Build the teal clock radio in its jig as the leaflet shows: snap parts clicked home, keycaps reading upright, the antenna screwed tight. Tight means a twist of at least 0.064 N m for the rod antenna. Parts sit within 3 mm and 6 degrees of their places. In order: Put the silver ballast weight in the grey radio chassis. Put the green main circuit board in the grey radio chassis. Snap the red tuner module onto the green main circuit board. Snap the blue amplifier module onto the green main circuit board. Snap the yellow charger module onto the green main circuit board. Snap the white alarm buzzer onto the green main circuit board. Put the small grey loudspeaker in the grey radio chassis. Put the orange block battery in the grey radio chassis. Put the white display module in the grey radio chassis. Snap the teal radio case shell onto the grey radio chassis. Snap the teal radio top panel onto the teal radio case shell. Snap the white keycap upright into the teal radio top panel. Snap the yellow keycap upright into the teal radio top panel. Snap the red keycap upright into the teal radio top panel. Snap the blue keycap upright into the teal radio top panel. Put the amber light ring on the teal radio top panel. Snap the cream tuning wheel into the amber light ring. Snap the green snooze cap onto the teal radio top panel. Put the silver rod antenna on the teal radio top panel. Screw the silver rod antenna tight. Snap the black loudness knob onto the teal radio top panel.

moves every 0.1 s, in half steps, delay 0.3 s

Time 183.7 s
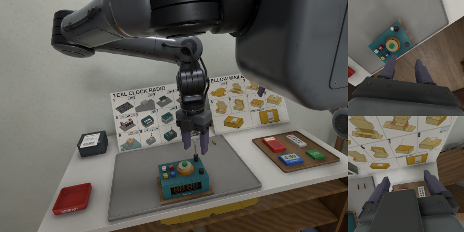C525 R609590480493591542599500517094e622576374 L510593385501600500581500441050e441503389

L499500502
hold
hold
hold
hold
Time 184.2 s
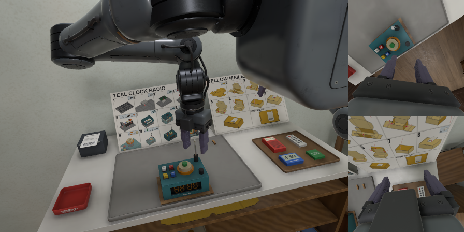C525 R609590480493591542599500517094e622576374 L510593385500600500581500442050e439510386

hold
hold
hold
hold
hold
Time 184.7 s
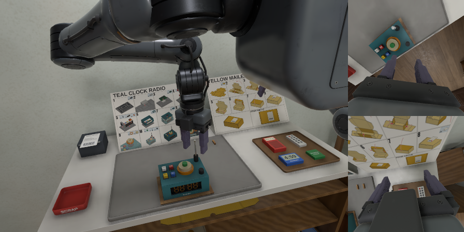C525 R609590480493591542599500517094e622576374 L510593385500600500581500442050e439510386

done
